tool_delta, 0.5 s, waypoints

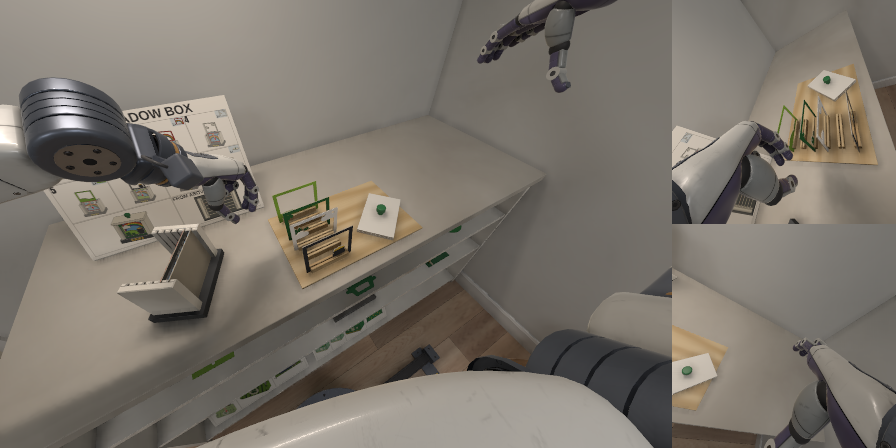R 311 124 452, 0 100 0, -26 0 97, 96, tips 15 -37 106, 21 130 107, 4 130 108, -12 131 104, -31 125 84. L -177 296 297, 3 100 1, -47 2 -88, 20, tips 15 -29 124, 23 -64 125, 6 -64 125, -10 -40 67, -21 -39 60. Base. Camera 470, 0 75 67, 100 0 0

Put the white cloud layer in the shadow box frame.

R500500500500500500500t500500500i500499500m500500500r500500500l500500500 L564416508499496411501t500500500i500500501m500500500r500500500l500500500 B500500500
